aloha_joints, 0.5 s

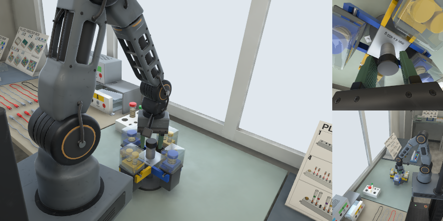R joints 15 8 141 0 32 136, 334 -74 152, 0 0 -100, -49 87 0, 45. Torso joints 589. Base. Camera -266 -369 591, 83 35 -43, 43 -90 9
[0.264, 0.137, 2.457, -0.001, 0.553, 2.370, 0.47, 0.589, 0.000, 0.000, 0.000]

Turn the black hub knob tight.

[0.266, 0.130, 2.466, 0.004, 0.544, 1.243, 0.47, 0.589, 0.000, 0.000, 0.000]
